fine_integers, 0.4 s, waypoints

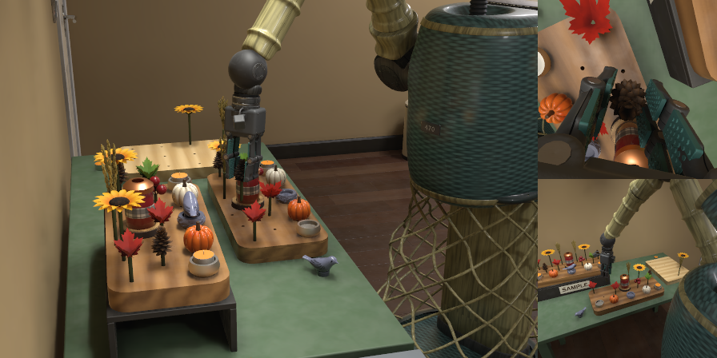R 714 -115 173, 12 5 -99, 44 -90 1, 34. Camera 1636 1154 746, -58 -73 -35, -79 62 0
71390,-11525,17340,-30352,-6988,-2027,3431

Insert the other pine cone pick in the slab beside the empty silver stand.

67679,-4486,14095,-29545,-9311,-2037,2515
